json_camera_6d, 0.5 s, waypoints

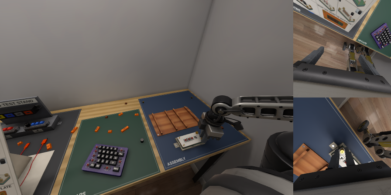R 278 199 483, 0 81 58, -18 57 -80, 19. L -398 187 118, 0 81 58, 88 -28 39, 110. Base. Head -29 36. Camera 1302, 0 -81 -58
{"right": {"position": [0.278, 0.199, 0.483], "rotation": [0.984, 0.103, -0.146, -0.179, 0.573, -0.800], "gripper": 0.019}, "left": {"position": [-0.398, 0.187, 0.118], "rotation": [-0.480, -0.511, 0.713, 0.877, -0.279, 0.391], "gripper": 0.110}, "base": [0.000, 0.000, 0.000], "head": [-0.499, 0.621]}

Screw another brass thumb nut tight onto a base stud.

{"right": {"position": [0.279, 0.199, 0.483], "rotation": [0.988, -0.090, 0.124, 0.153, 0.575, -0.804], "gripper": 0.019}, "left": {"position": [-0.398, 0.187, 0.118], "rotation": [-0.480, -0.511, 0.713, 0.877, -0.279, 0.391], "gripper": 0.110}, "base": [0.000, 0.000, 0.000], "head": [-0.498, 0.621]}
